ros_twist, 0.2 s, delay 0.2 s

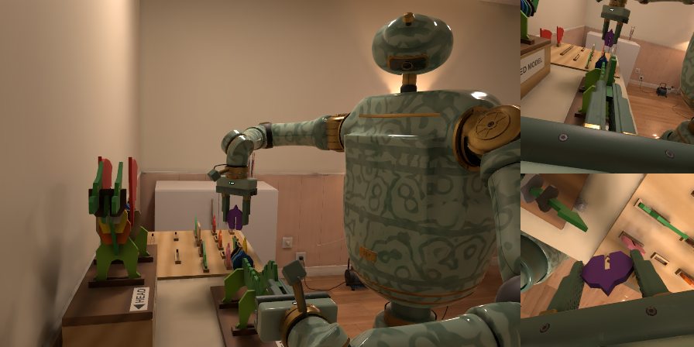R 370 -311 164, 0 0 -100, 59 -81 0, 55. L 462 144 161, -17 -98 1, -98 17 0, 6. Base. Camera 745 693 428, -40 -91 -12, -92 40 4

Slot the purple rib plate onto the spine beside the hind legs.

right_twist: {linear: {x: 0.054, y: 0.195, z: 0.025}, angular: {x: -0.03, y: 0.01, z: 0.67}}
right_gripper: {position: 0.045}
left_twist: {linear: {x: 0.000, y: 0.000, z: 0.000}, angular: {x: 0.00, y: 0.00, z: 0.00}}
left_gripper: {position: 0.000}
cmd_vel: {linear: {x: 0.000, y: 0.000}, angular: {z: 0.00}}
